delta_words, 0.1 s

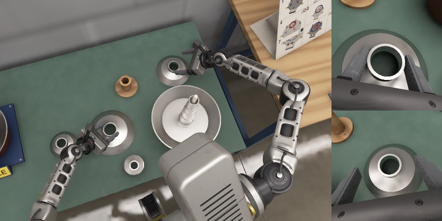R 125 1117 565, -69 68 23, 31 0 95, 90. L -163 1168 282, 54 60 59, 73 0 -68, 57. Base. Camera 1937, 5 95 30, 100 -5 0

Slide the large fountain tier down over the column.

R right 0 L up 11 close 10 B500500500
